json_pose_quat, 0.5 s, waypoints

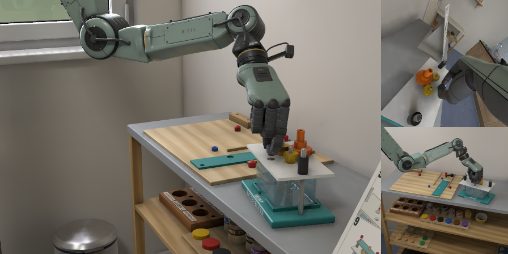R 501 -475 135, -1 -2 -100, -14 -99 2, 6, tips 20 38 148, 21 74 150, 8 54 76, -14 52 67. Camera 3 -1412 477, 31 91 -28, 94 -33 -1
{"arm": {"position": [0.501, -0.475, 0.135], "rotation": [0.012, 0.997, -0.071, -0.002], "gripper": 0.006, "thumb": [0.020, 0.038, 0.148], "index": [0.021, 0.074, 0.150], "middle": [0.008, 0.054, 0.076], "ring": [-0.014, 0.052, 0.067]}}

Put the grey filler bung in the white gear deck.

{"arm": {"position": [0.501, -0.475, 0.128], "gripper": 0.000, "thumb": [0.021, 0.047, 0.146], "index": [0.022, 0.066, 0.147], "middle": [0.008, 0.053, 0.077], "ring": [-0.013, 0.051, 0.068]}}
